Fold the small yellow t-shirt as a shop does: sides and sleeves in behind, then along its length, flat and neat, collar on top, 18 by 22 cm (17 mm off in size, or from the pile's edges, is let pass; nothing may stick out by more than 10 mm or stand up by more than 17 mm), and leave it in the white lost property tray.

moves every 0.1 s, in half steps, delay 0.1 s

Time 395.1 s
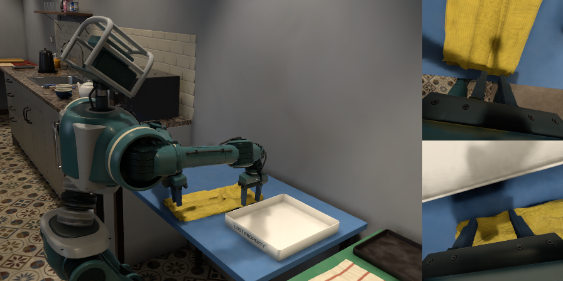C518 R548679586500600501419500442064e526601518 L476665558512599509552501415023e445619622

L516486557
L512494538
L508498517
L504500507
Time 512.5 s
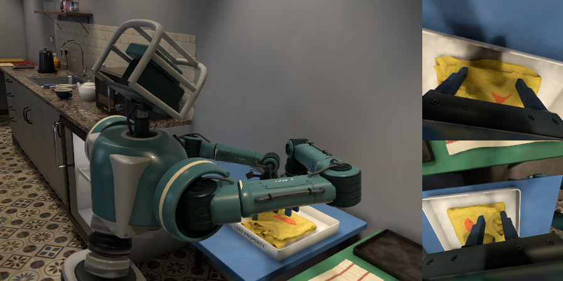C518 R571646509503600502428504431031e574586433 L559674555501600501579499561098e484614568

L490504513
L489504514
L489504514
L489504514
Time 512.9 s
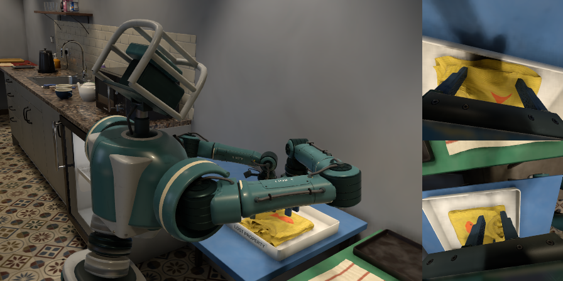C518 R571646509503600502428504431031e574586433 L557674558501600501579499561098e482614570

L490504513
L491504511
L493504510
hold
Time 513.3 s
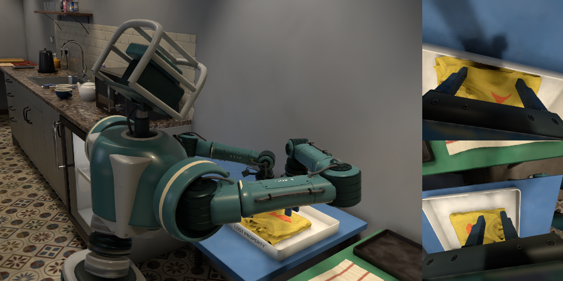C518 R571646509503600502428504431031e574586433 L555674560501600501579499561098e481614571

L496504507
hold
hold
hold
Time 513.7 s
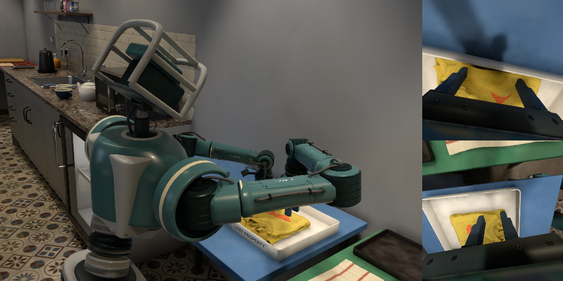C518 R571646509503600502428504431031e574586433 L555674561501600501579499561098e480614572

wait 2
L497504503
hold
L496504504
L496504504
L494504506
L494504506
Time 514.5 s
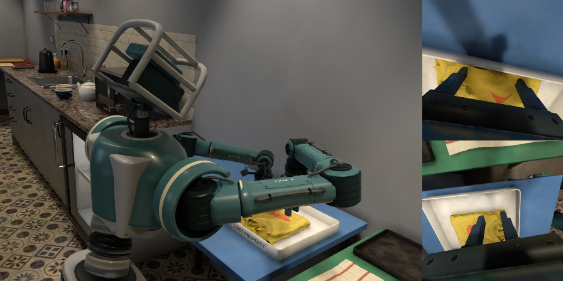C518 R571646509503600502428504431031e574586433 L555674561501600501579499561098e480614572

hold
hold
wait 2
R499500499500500500497 L499500504
R496500499 L499496504
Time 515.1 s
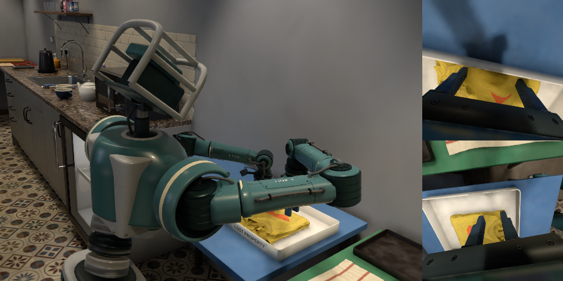C518 R571646509503600502428504431031e574586433 L554674561501600501579499561098e479614573

R493498498500498500497 L499486504
R490496498500498500496 L499474501
R486494497500496500500 L500464500
R483494497500496500500 L501458499500500500491
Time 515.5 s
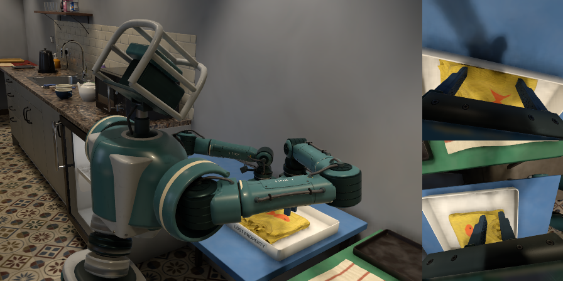C518 R569646509503600502429504430024e574585433 L554671562501600501579499561098e479613573

R483496497500496500500 L499456499500502500500
R482496496499496499495 L496454496500506500480
R483496494499494499500 L485454490501508499500
R482496496500494500500 L473452484503510497481
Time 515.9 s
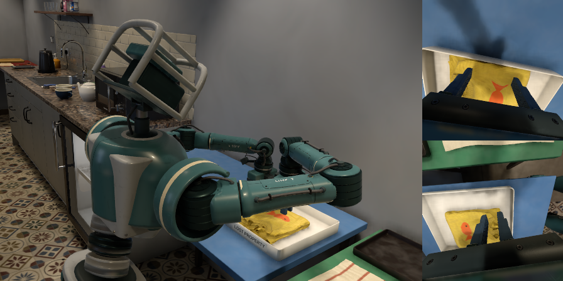C518 R565645508504600502431504428019e574585433 L553662561501600501581499559076e479609575

R482496496500494500500 L463452480501510499500
R482496496500494500495 L458454474501512499480
R483496494500494500500 L455458471501512499500
R483496494500494500500 L454464470501512499482
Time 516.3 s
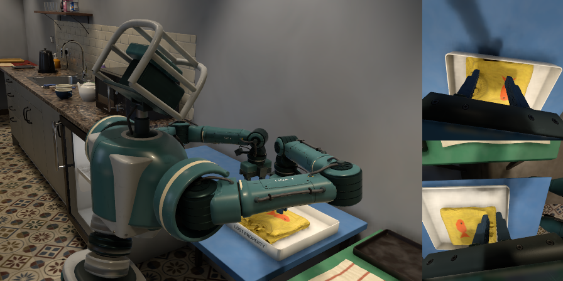C518 R562644507504600502434504425014e574584432 L545652556503600503585496552048e473605579

R480496494500494500500 L454468470500514500500
R480496494500494500496 L457472470500516500486
R482496496e499490499 L458476471501516501500
R483498494500496500500 L461480471500516503489
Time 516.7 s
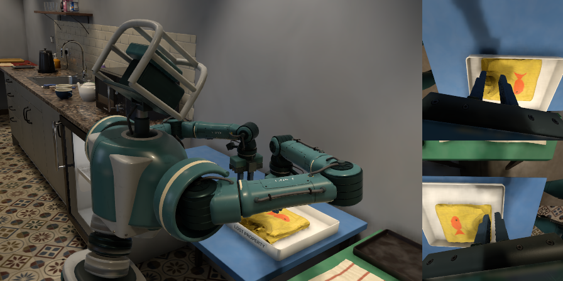C518 R558643506504600503437504422010e574584432 L536645550504600504590494543024e468603583

R485498496499496501500 L462484473499514501500
R487498496499496501500 L465488475499512501494
R489498497500496500500 L469490477500510500500
R489500497500496500503 L476492481500508500500
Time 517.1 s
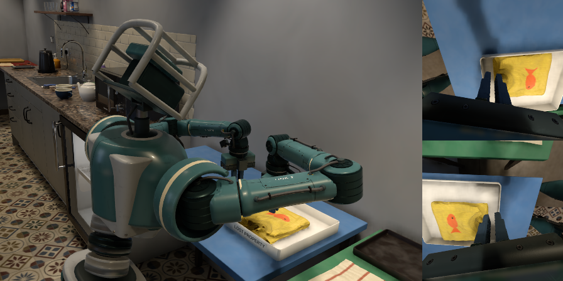C518 R555642505504600502439504420010e574583432 L528642545504600503594495534010e465602585

R492500497 L483496486
R496500499500498500496 L489498491500504503500
hold
R500500500 L499500499500500500503
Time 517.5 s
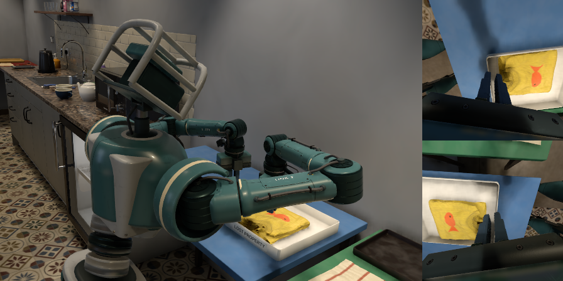C518 R553642504504600502441504419009e574583432 L525641542504600503595496530010e464601585

L500500500500500500503
L500500500500500500503
L500500500500500500496
hold
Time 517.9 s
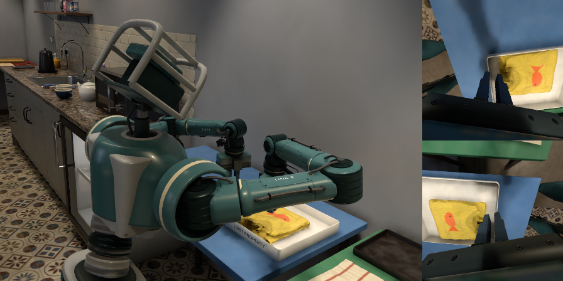C518 R553642504504600502441504419009e574583431 L525641542504600503595496530013e464601585

hold
hold
R501500504 L504502501
R504502507500502500500 L507502504500498500500
R508504511 L513504507
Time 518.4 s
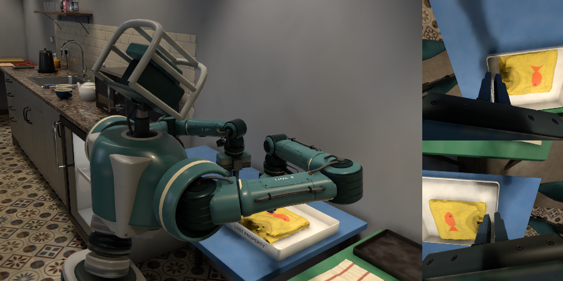C518 R554642505504600502441504419009e574583432 L525641542504600503595495530008e464601585

R511508517501504499500 L517506512501496499500
R515508524501504499500 L521508516501494499500
R518510527503506497503 L525510517500494497500
R521512533503506497503 L531512520500494497500
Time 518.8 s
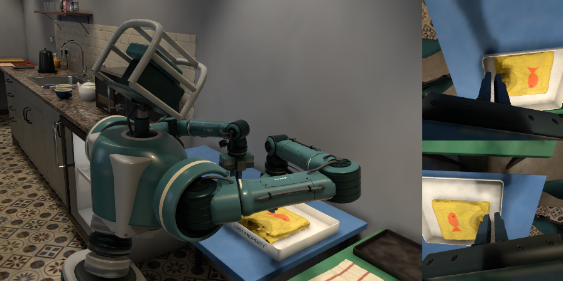C518 R556644508504600503439505421009e574583434 L528642544504600504594495533008e465602585

R525514537503506497496 L534512523500492497500
R529514541503506497500 L539514529503490497500
R531516546503508497500 L543516530503490497503
R530518548503510497500e492504538 L545518532501490496503
